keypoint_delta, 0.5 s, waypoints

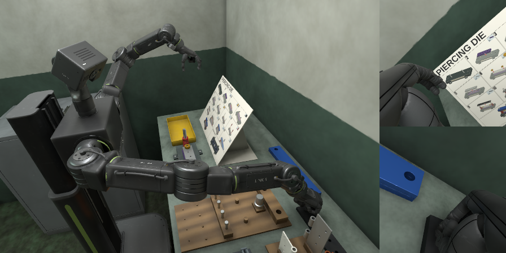R 340 674 469, 0 100 0, 99 0 -16, 0, tips 18 37 68, 14 41 105, 5 37 62, -8 33 56, -19 32 51. L -23 346 1084, 0 100 0, -98 0 -19, 65, tips 13 0 104, 20 -78 105, 5 -78 105, -8 -34 56, -18 -33 50. Base. Camera 680, -5 54 84, 100 9 0

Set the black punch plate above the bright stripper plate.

R489500559500499500500499500t501500500i501498500m500500500r500500500l500500500 L500500500496500499505501500t500501500i500499500m500500500r500500499l500500499 B500500500
